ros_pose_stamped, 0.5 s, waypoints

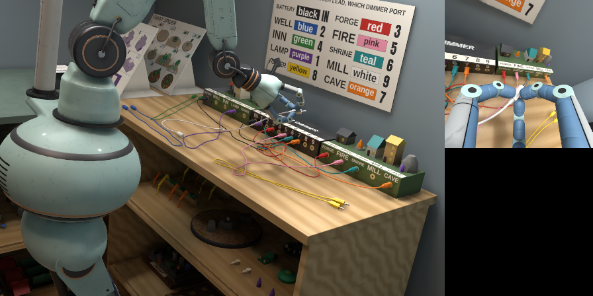R 510 -140 169, 82 -31 -48, -37 -93 -3, 10, tips 0 -14 132, 9 5 132, -12 7 132. Base. Camera -437 -1158 539, 54 77 -34, 84 -54 11
pose: {position: {x: 0.5096, y: -0.1397, z: 0.1688}, orientation: {x: 0.844, y: -0.168, z: 0.503, w: 0.085}}
gripper: {position: 0.0098}
thumb: {thumb_x: 0.0000, thumb_y: -0.0142, thumb_z: 0.1321}
index: {index_x: 0.0092, index_y: 0.0051, index_z: 0.1317}
middle: {middle_x: -0.0119, middle_y: 0.0073, middle_z: 0.1321}
base: {forward: 0.0000, left: 0.0000, turn_left: 0.000}

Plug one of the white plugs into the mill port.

pose: {position: {x: 0.5438, y: -0.2532, z: 0.1405}, orientation: {x: 0.877, y: -0.023, z: 0.478, w: 0.040}}
gripper: {position: 0.0000}
thumb: {thumb_x: 0.0000, thumb_y: -0.0092, thumb_z: 0.1292}
index: {index_x: 0.0101, index_y: 0.0051, index_z: 0.1317}
middle: {middle_x: -0.0066, middle_y: 0.0007, middle_z: 0.1271}
